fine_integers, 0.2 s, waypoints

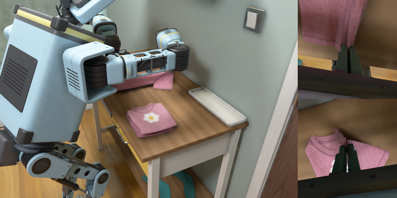R 625 -149 65, 24 -10 -97, -37 -93 0, 5. L 319 -28 62, 1 -1 -100, -38 -92 0, 3. Base. Camera -391 -940 659, 62 58 -52, 69 -73 1
62501,-14891,6525,30111,-5686,3895,473,31879,-2828,6245,30776,-6123,176,332,0,0,0

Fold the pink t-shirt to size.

63690,-11816,10473,30098,-5681,3863,0,33175,271,10268,30810,-6031,70,6,-1,18,-1
